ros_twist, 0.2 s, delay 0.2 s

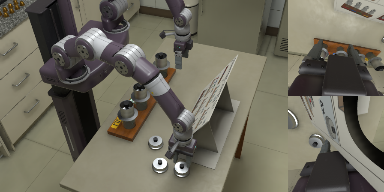R 558 -286 69, 0 0 -100, 100 -3 0, 42. L 402 163 193, -1 0 -100, 0 -100 0, 82. Base. Camera 807 -1041 1137, -34 66 -67, 91 40 -7

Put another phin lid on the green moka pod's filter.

right_twist: {linear: {x: 0.000, y: -0.002, z: -0.069}, angular: {x: 0.00, y: 0.00, z: 0.00}}
right_gripper: {position: 0.042}
left_twist: {linear: {x: 0.000, y: 0.000, z: 0.000}, angular: {x: 0.00, y: 0.00, z: 0.00}}
left_gripper: {position: 0.082}
cmd_vel: {linear: {x: 0.000, y: 0.000}, angular: {z: 0.00}}
